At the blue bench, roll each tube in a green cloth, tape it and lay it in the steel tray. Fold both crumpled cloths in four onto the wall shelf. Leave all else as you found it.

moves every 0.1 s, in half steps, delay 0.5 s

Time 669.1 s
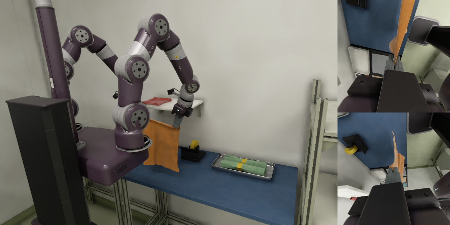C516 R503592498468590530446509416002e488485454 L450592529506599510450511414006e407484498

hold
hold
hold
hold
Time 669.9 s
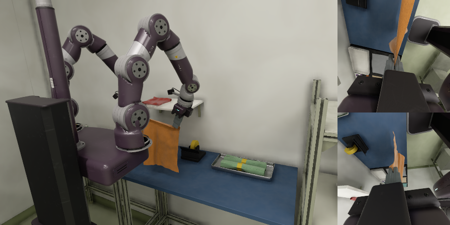C516 R503592498468590530446509416002e488485454 L450592529505599510450511414006e407484498

hold
hold
hold
hold
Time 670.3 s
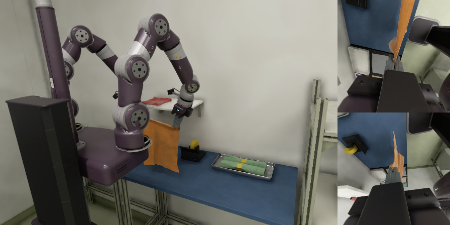C516 R503592498468590530446509416002e488485454 L450592529506599510450511414006e407484498

hold
hold
hold
hold
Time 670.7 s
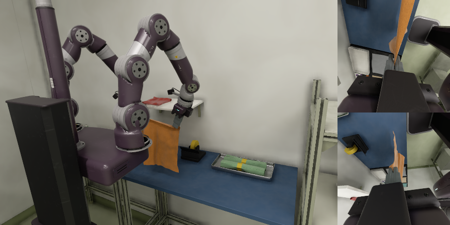C516 R503592498468590530446509416002e488485454 L450592529506599510450511414006e407484498

hold
hold
L493498499502500507500
L493498499507500513500
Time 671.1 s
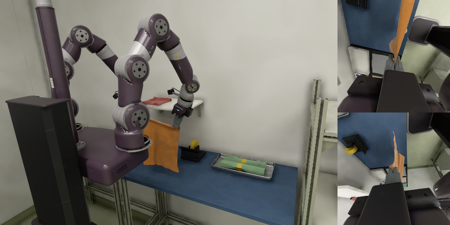C516 R503592498468590530446509416002e488485454 L450592529506599510450511414006e407484498

R502498494 L493500499511500519500
L493500499514500524500
R501498496 L492500501516500528500
R498498496 L490498500517500529500
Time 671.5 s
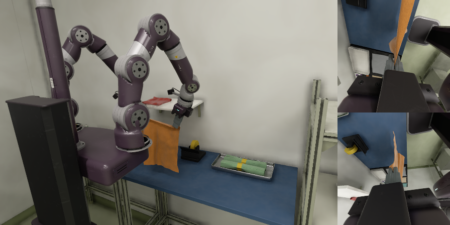C516 R503592498468590530446509416002e488485454 L450592529505599510450511414006e407484498

L491498498517500529500
R498496496 L493498499517500527500
R498496496 L493498499515500523500
L493498499510500516500
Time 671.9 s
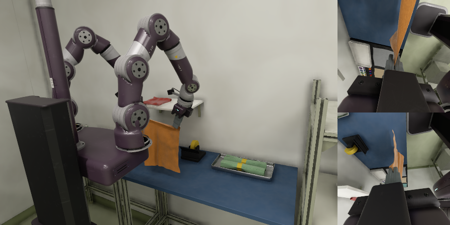C516 R503592497468590530446509416002e488485454 L450592529490598518448510415006e411486497

L494500498505500509500
hold
hold
hold
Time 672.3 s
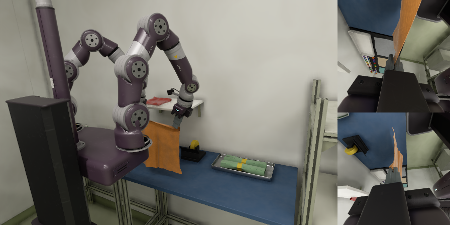C516 R503592497469590530446509416002e487484453 L448592529469590531446510416006e421490495

hold
Re498500499 Le507492503
hold
hold
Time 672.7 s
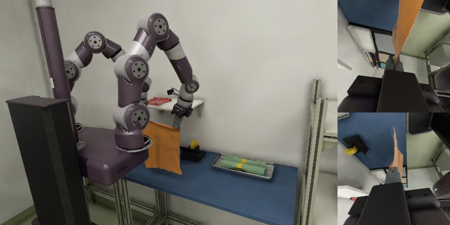C516 R503592497469590530446509416002e487484453 L448592529465588533446510417006e423491495

hold
hold
hold
hold
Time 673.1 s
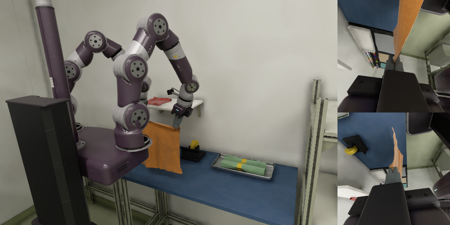C516 R503592497469590530446509416002e487484453 L448592529465588533446510417006e424490495

hold
hold
hold
hold
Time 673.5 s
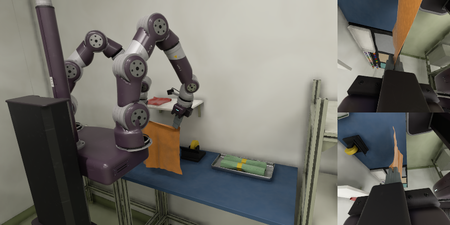C516 R503592497469590530446509416002e487485453 L448592529465588533446510417006e424490495

hold
hold
hold
hold
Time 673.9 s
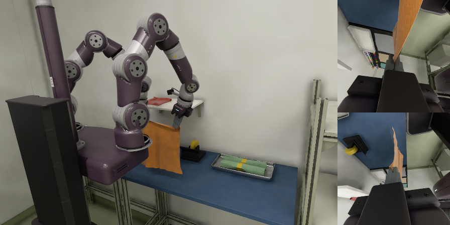C516 R503592497469590530446509416002e487485453 L448592529465588533446510417006e424490495

hold
hold
hold
hold
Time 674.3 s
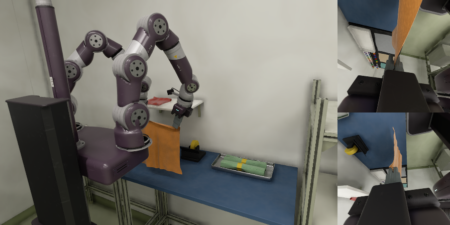C516 R503592497469590530446509416002e487485453 L448592528465588533446510417006e424490495

hold
hold
hold
hold
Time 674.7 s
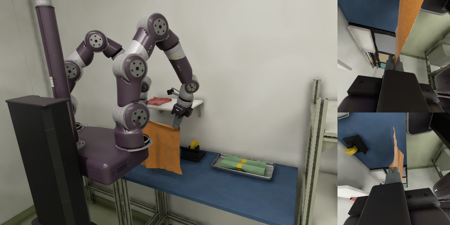C516 R503592497469590530446509416002e487485453 L448592529465588533446510417006e424490495

hold
hold
hold
hold
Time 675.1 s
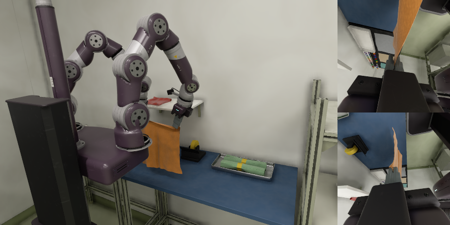C516 R503592497469590530446509416002e487485453 L448592528465588533446510417006e424490495

hold
hold
hold
hold
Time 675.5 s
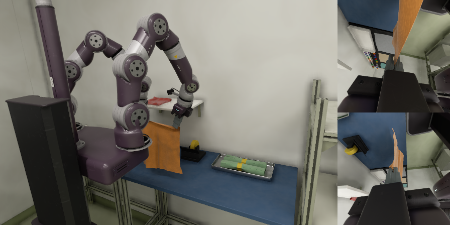C516 R503592497469590530446509416002e487485453 L448592529465588533446510417006e424490495

hold
hold
hold
hold
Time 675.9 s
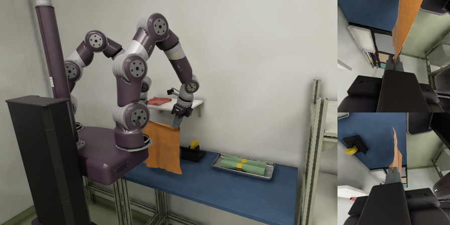C516 R503592497469590530446509416002e487485453 L448592529465588533446510417006e424490495

hold
hold
hold
hold
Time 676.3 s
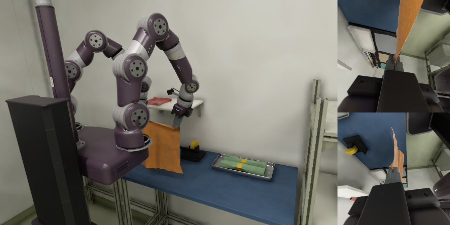C516 R503592497469590530446509416002e487485453 L448592528465588533446510417006e424490495

hold
hold
hold
hold
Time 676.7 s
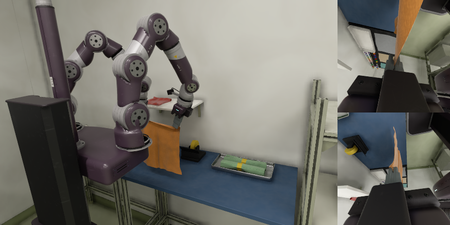C516 R503592497469590530446509416002e487485453 L448592529465588533446510417006e424490495

hold
hold
hold
hold
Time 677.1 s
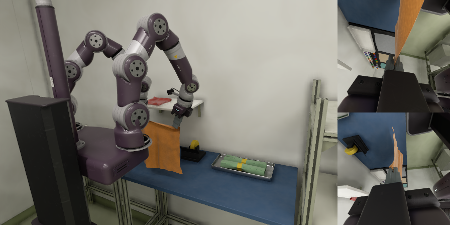C516 R503592497469590530446509416002e487485453 L448592529465588533446510417006e424490495

hold
hold
hold
hold
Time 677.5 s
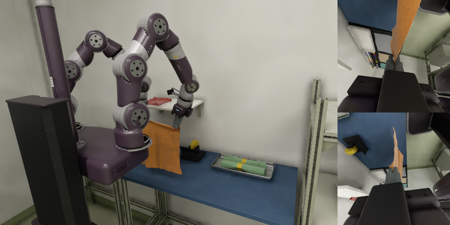C516 R503592497469590530446509416002e487485453 L448592529465588533446510417006e424490495

hold
hold
L497498500
hold
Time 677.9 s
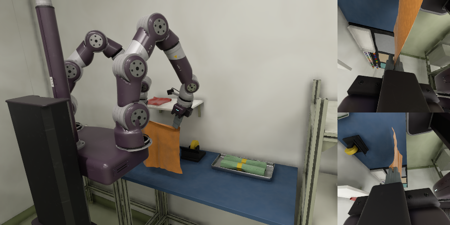C516 R503592497469590530446509416002e487485453 L448592529465588533446510417006e424490495

hold
hold
hold
hold
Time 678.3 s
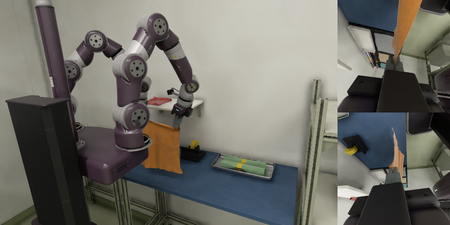C516 R503592497469590530446509416002e487485453 L448592528465588533446510417006e424490495

hold
hold
hold
hold
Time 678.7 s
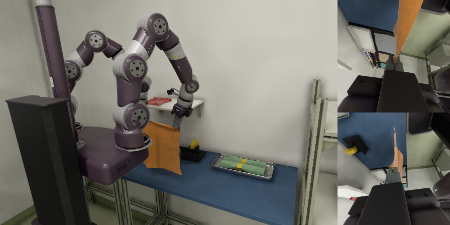C516 R503592497469590530446509416002e487485453 L448592529465588533446510417006e424490495

hold
hold
hold
hold
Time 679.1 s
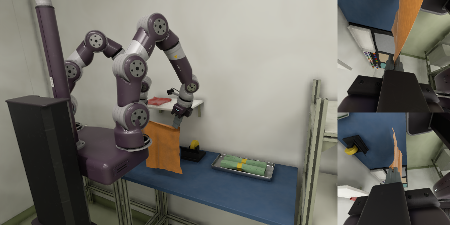C516 R503592497469590530446509416002e487485453 L448592529465588533446510417006e424490495

hold
hold
hold
hold
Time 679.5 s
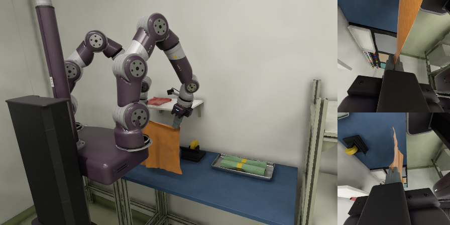C516 R503592497469590530446509416002e487485453 L448592529465588533446510417006e424490495

hold
R490498487 L490498490499500502500
R482500475497500500500 L483498476
R473500460496500502500 L475500464496500502500
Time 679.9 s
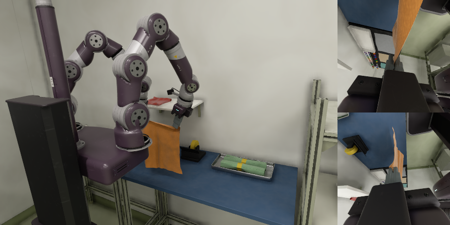C516 R503592497469590530446509416002e487485453 L448592529465588533446510417006e424490495

R469500452495500503500 L470502458493500502500
R466502452493500505500 L470502458493498502500
R468502456492500504500 L471502459495498503500
R473504460493500502500 L475504464495498503500
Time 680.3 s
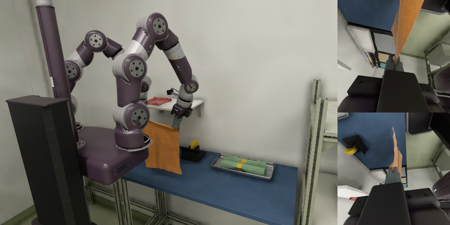C516 R502592495469590530446509416002e487484452 L447592527464588532446509416006e424490495

R475506464493498502500 L478506470493498505500
R477508471493500505500 L480508477495500503500
R480512477493500505500 L482512481495500503500
R484524479493500502500 L485524483493500502500
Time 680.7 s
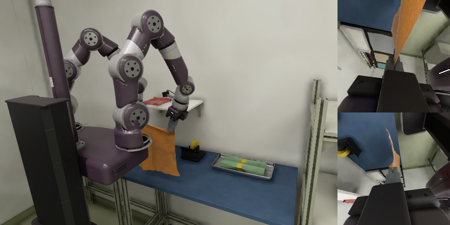C516 R495592486467590527446505416002e484483449 L442592519463588529446506416006e421488492

R484538482493502502500 L487538484493500502500
R487550484493502502500 L487550487495500503500
R490556487496502502500 L489556491495502503500
R492558491496502502500 L492558494494502501500
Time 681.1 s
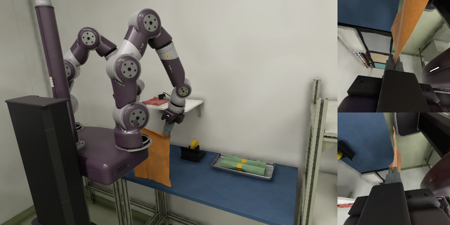C516 R491594479464590523446500416002e481482446 L438594513461588526446501416006e420488490

R494558495494502501500 L494558495494502501500
R497558497 L497560497
R498560499497500500500 L497562500497500500500
R498564499e546556532 L499564502497500500500
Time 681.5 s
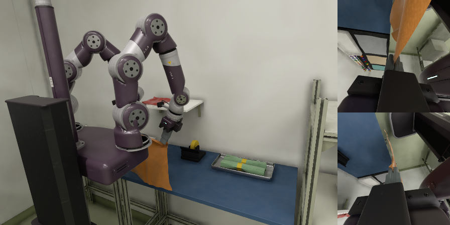C516 R488603475462590519445495416002e487485449 L435603509458588523446496416006e425491490

R500566500497500500500 L499566502497500500500
R502566501 L499568502497500500500
R499566502497502500500 L499568502497500500500
R499564502 L499566502
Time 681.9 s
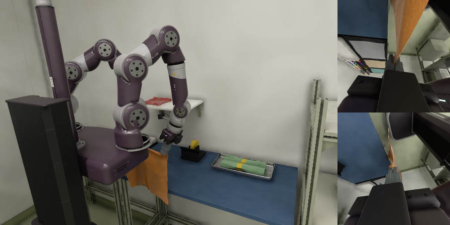C516 R487618474460590517445491417002e499497458 L435618509457588520445492417006e436502493

R500560500497500500500 L499562502498500499500
R500554500497500500500 L499556502496500499500e527550514
R500550503 L500550503e528546513
R502542507 L501544506
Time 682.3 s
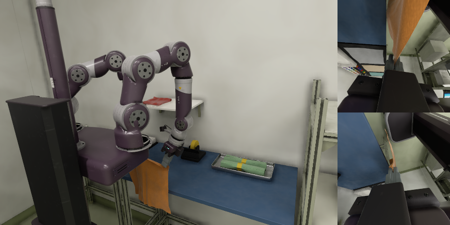C516 R487631475459590515445489417002e506508463 L435631509455588518446489417006e442511494

R504534508 L502538510503502497500
R509530515504502495500 L507532516505502497500
R514530521505502494500 L512528523507502495500
R517526527507502495500 L517526529507502495500
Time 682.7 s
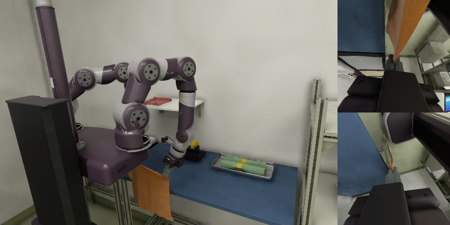C516 R487644475458590513445487417002e511521467 L435644509454588516446487417006e449524497

R519522528507502495500 L521524532507502495500
R512512520 L514514521
hold
R498496499501500498500
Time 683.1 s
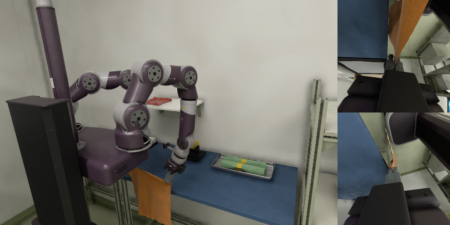C516 R489653478460590515445489417002e512531469 L437653513456588518445490417006e453533500

hold
hold
hold
R500500503 L499500504
